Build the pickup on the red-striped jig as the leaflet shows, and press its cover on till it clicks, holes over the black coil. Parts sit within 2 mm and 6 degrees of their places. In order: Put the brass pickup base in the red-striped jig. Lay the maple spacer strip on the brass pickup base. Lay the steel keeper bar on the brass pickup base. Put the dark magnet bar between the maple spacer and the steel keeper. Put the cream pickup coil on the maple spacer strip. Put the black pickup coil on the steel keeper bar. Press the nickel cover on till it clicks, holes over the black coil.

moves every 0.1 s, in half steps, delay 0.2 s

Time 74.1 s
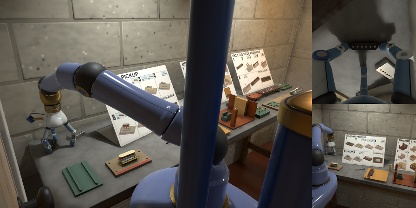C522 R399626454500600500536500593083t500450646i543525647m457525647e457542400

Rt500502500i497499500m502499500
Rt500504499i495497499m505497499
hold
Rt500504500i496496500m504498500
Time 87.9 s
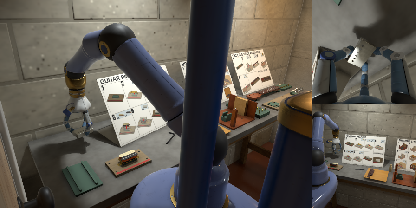C522 R425611456499600500423500564049t500465647i526518646m475517645e474517403

R602498436498518496500
R607498446498518496500i496492498
R611500454498516496500
R607500460498514496500
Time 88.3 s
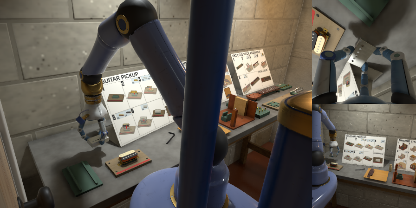C522 R446611440500600499432500573049t500465647i526518646m475517645e488503392

R600500463498512496500
R581506470498508496500
R560510478498506496500
R532514489i497491498m501494499
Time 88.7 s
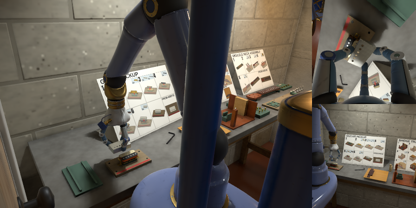C522 R468612431501600499439501579049t500465647i526518646m475517645e504494386

R513514498
R503510501
hold
hold
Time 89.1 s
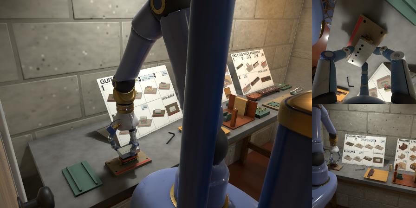C522 R474615429502600498441503581049t500465647i527517646m475517645e507493385

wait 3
Rm500494500
hold
hold
R500502500
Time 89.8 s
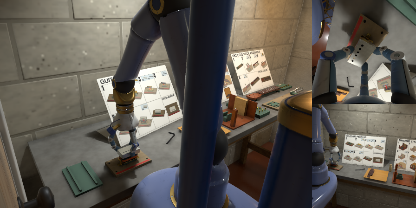C522 R474615429502600498441503581049t500465647i527517646m475517646e507493386

R497504499498496501500
R497506499
R498506501
R500504500
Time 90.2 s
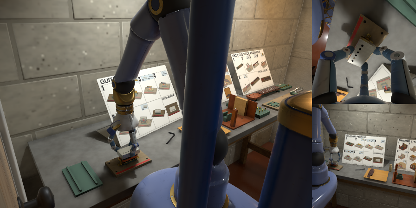C522 R474615429502600497439503580049t500465647i527517646m475517646e506493386

R500504500
R500504500
R501504502m499493499
R500504500
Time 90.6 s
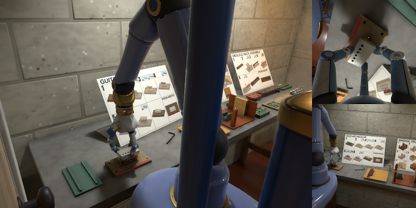C522 R473616429502600497439503580049t500465647i527517646m475517646e505494387

R502506499e491502495
R502508499
R500500500
hold
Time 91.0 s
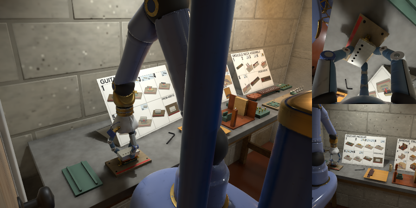C522 R473617429501600498439503579049t500464647i526517645m475516645e504494386

hold
hold
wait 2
R502494499
R502490499
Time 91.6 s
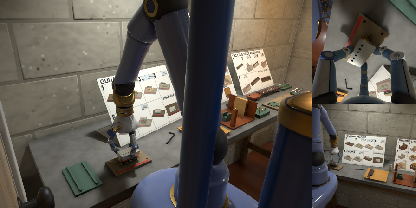C522 R473617429502600497439503580049t500464647i526517645m474516645e504494386

hold
hold
hold
hold
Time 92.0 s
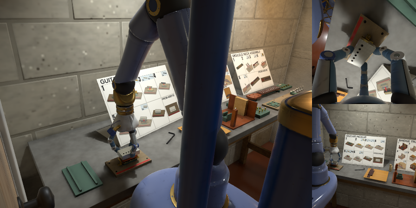C522 R474616429501600497439503579049t500464647i526517645m474516646e505494386

hold
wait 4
R498500501498498496500
hold
R497502499499498498500
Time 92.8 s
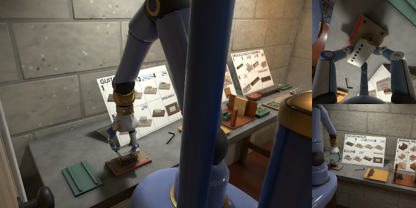C522 R474616429502600497439503579049t500464647i526517645m474516646e505494386

hold
R500502500
R500504500
R500504500
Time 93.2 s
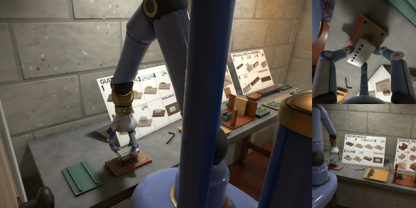C522 R473616429503600497438505579049t500464647i526517645m474516646e504494386

R500504500
R500506500
R500508500
R500508500
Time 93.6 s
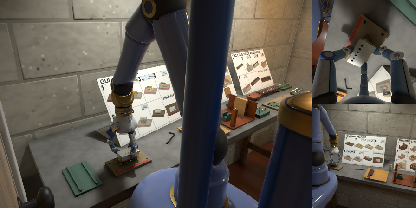C522 R473617429503600497438505579049t500464647i526517645m474516646e503495386

R500506500
R501506502
R503504501
R502504499
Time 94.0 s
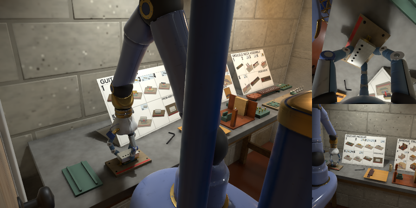C522 R473619429503600497438505579049t500464647i526517645m474516646e501495387

hold
R500502500
R500502500
R500504500
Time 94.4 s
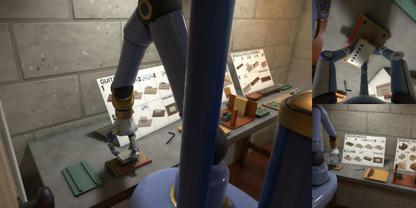C522 R473620429503600497438505579049t500464647i526517645m474516646e501496387

hold
hold
R500504500
R500504500
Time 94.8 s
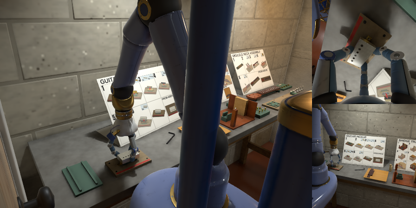C522 R473620429503600497438505579049t500464647i526517645m474516646e500496388

R500504500
R500500500
Ri499493499
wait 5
R500498500t500516495i497491498m501493498
Rt500513496i495493498m504494498
Rt500504499i498497499m501498499
Rt500499500i501500500m499500500
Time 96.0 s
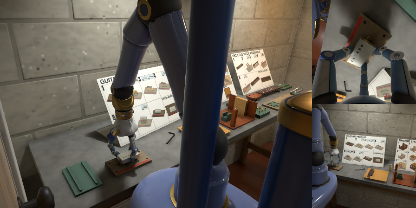C522 R473620429503600497438505579049t500464647i526517645m474516645e501496388

Rt500498500i502500500m498500500
Rt500498500i502501500m498501500
Rt500498500i503501500m497501500
Rt500496500i506502501m493503501
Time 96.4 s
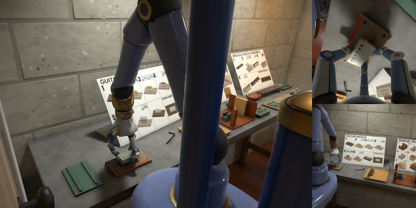C522 R473620429503600497438505579052t500462647i527518645m473517645e501496388

Rt500497500i507502501m493503501
Rt500499500
hold
R500498500i502500500m498501500
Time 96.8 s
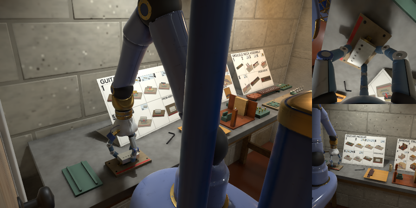C522 R473620429503600497438505579063t500458647i533520646m467519646e501496388

R500492500
R500482500t500498499i503501500m497501500
R500466500t500492499i508504500m492504500
R501450502t500487500i512507500m488507500
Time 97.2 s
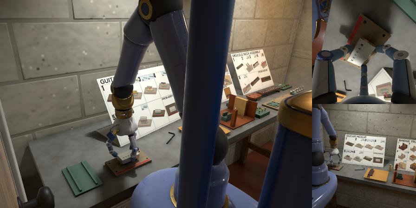C522 R473619429503600497438505579065t500459647i535520646m465521646e501495387

R500434500504500503500t500486500i513508500m487507500
R498422501504500505500m491505500
R501426502504500505500
R499440503i502501500
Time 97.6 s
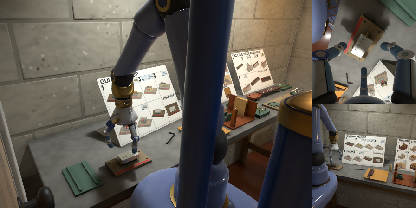C522 R473607429502600498438502579094t500444646i547527646m453527647e510492384

R496456502
R498472501
R498486501
hold
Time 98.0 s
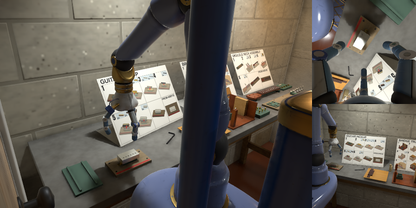C522 R473595430500600500438500579100t500442646i550529646m450529647e521490381

R500500500
hold
hold
hold
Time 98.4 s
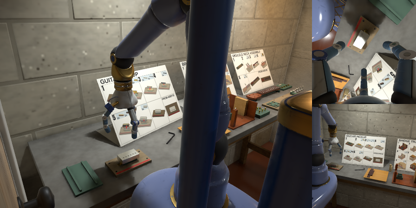C522 R473594430500600500438500579100t500442646i550529646m450529647e522490381

hold
hold
hold
hold
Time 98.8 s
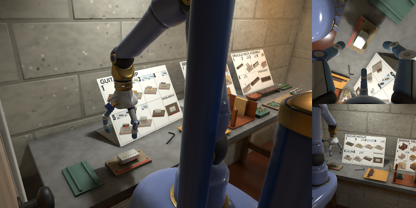C522 R473594430500600500438500579100t500442646i550529646m450529647e522490381

hold
hold
hold
hold
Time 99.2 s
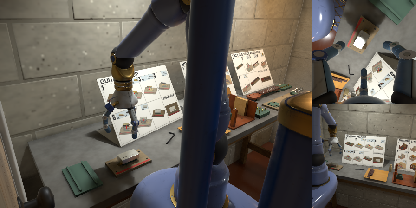C522 R473594430500600500438500579100t500442646i550529646m450529647e522490381

done
